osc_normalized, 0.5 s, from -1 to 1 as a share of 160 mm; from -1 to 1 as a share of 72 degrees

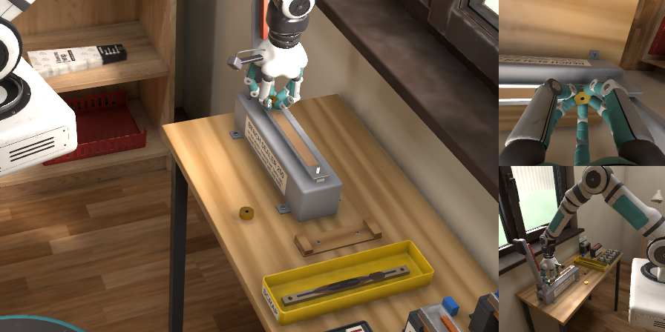R 620 -45 112, 4 13 -99, 89 44 9, 21, tips 0 -19 146, 18 -6 146, 11 16 146, -9 16 145, -16 -5 144. Base. Camera -294 -1063 1051, 50 59 -63, 80 -60 7

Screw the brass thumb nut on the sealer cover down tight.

[-0.002, -0.001, -0.001, 0.018, 0.081, -0.614, 0.71, 0.000, -0.091, 0.045, 0.121, -0.043, 0.075, 0.082, 0.115, 0.086, -0.067, 0.118, 0.082, -0.110, -0.032, 0.067, 0.000, 0.000, 0.000]
